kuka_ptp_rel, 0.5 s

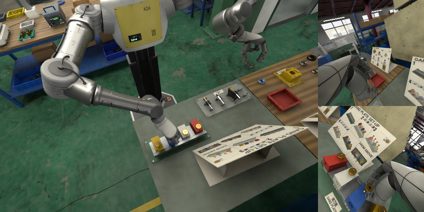R joints 88 39 -104 96 -131 41 -103, 619 -33 123, 0 0 -100, 91 41 0, 21, tips 15 31 134, 25 69 135, 7 69 135, -11 47 60. L joints 99 89 -97 133 -125 102 -40, 499 422 360, 35 15 -93, -25 -94 -24, 33, tips 15 -26 134, 26 -75 135, 7 -75 135, -11 -43 71. Torso joints 840. Base. Camera 904 -131 880, -54 11 -84, 33 94 -9

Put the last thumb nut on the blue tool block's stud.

R: PTP_REL {A1 -0.80, A2 -0.52, A3 0.03, A4 -0.40, A5 -1.18, A6 0.21, A7 0.50}
R: GRIP(6.8)
L: GRIP(32.8)
